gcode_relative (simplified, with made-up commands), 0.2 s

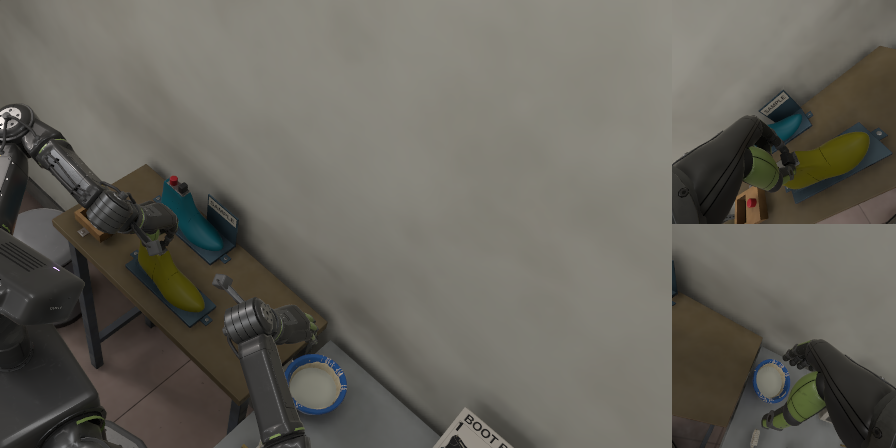R 440 -178 189, -1 0 -100, 100 0 -1, 86, tips 15 -4 124, 21 97 126, 3 97 126, -12 98 122, -28 98 106. L 393 172 130, 1 3 -100, -99 -16 -2, 7, tips 15 -31 124, 15 -62 125, 7 -45 62, -10 -43 56, -22 -42 51. Camera -80 -638 1419, 50 39 -77, 76 -63 17

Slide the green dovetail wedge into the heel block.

T1 G91 G1 X0.0 Y0.0 Z0.0 A0.0 B0.0 C0.0 S86.9
T2 G91 G1 X0.0 Y0.5 Z4.1 A0.0 B0.0 C0.0 S15.4
T2 M100 (thumb) -0.1 6.8 0.2
T2 M100 (index) -0.1 -8.0 0.3
T2 M100 (middle) 0.0 0.0 1.0
T2 M100 (ring) 0.1 0.6 1.0
